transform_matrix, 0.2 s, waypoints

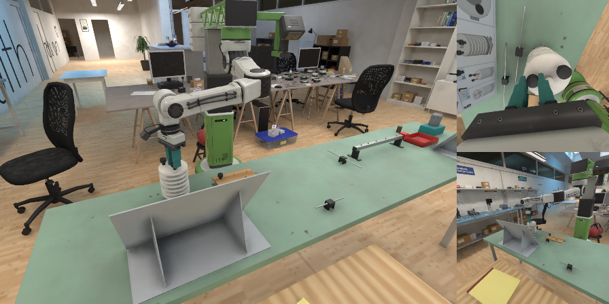R 744 -352 194, -1 0 -100, -84 -54 1, 23. Base. Camera 1511 -353 616, -86 23 -45, 26 97 0
matrix: 0.542 -0.841 -0.010 0.744 -0.841 -0.542 0.002 -0.352 -0.007 0.007 -1.000 0.194; gripper: 0.023
base: 0.000 0.000 0.000

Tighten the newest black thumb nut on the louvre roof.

matrix: 0.459 -0.889 -0.010 0.745 -0.889 -0.459 0.003 -0.352 -0.007 0.007 -1.000 0.195; gripper: 0.031
